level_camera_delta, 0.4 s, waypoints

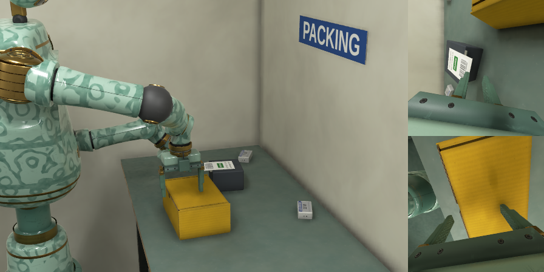R -81 669 1485, 1 100 0, 96 -1 28, 106. L -57 697 1760, 70 71 8, -70 71 -7, 30. Base. Camera 782, -1 32 95, 100 2 0

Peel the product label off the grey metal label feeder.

R520470470500500500500 L535500505500500500500 B500500500
